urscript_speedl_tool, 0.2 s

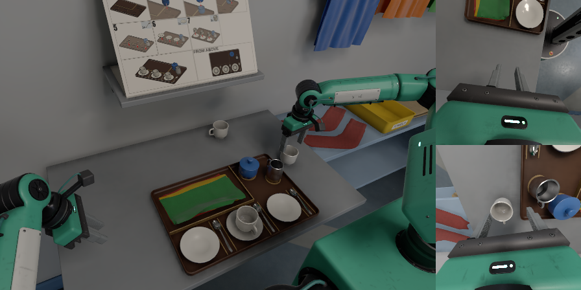R 316 665 795, 0 100 0, -82 0 -57, 80. L -229 618 381, 43 87 24, 47 1 -88, 30. Base. Camera 774, 5 65 75, 100 -8 0

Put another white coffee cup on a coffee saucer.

speedl(in_tool([-0.040, -0.071, 0.060, 0.00, 0.00, 0.00]), a=5) # right
rq_move(69) # right
speedl(in_tool([0.000, 0.000, 0.000, 0.00, 0.00, 0.00]), a=5) # left
rq_move(186) # left
set_base([0.000, 0.000, 0.00])
